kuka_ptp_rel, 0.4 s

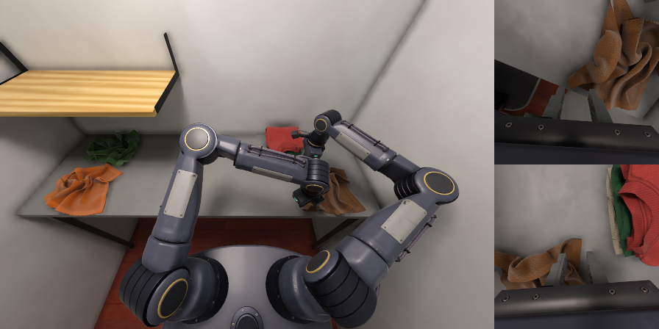R joints 48 62 81 88 -72 91 -49, 512 -254 889, 0 11 -99, 100 -8 -1, 31. L joints -23 72 61 91 -76 70 130, 322 -233 892, 13 -23 -96, 41 -87 27, 37. Torso joints 461. Base. Head 0 52. Camera 48 -2 1468, 61 0 -79, 0 -100 0

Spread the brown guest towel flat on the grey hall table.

R: PTP_REL {A1 0.36, A2 0.86, A3 -1.41, A4 1.23, A5 -0.96, A6 -2.04, A7 3.83}
R: GRIP(31.1)
L: PTP_REL {A1 0.06, A2 2.52, A3 0.42, A4 -0.49, A5 -2.28, A6 0.77, A7 -14.52}
L: GRIP(34.2)
SET_torso({t1 1.1})
